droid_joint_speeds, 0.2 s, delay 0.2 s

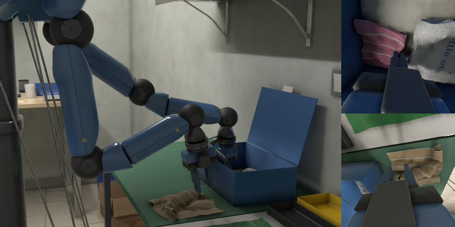R joints 7 -1 119 4 -107 85, 453 -244 887, 21 4 -98, -98 0 -21, 33. L joints -24 48 33 -8 -82 25, 640 1 827, 5 13 -99, 1 -99 -13, 5. Torso joints 687. Base. Camera -41 -1387 1334, 31 93 -18, 95 -32 0

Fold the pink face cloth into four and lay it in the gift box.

[0.00, 0.00, 0.01, 0.00, 0.00, 0.00, 0.65, 0.00, 0.01, -0.01, 0.00, 0.01, 0.00, 0.93, 0.000, 0.000, 0.000, 0.00]
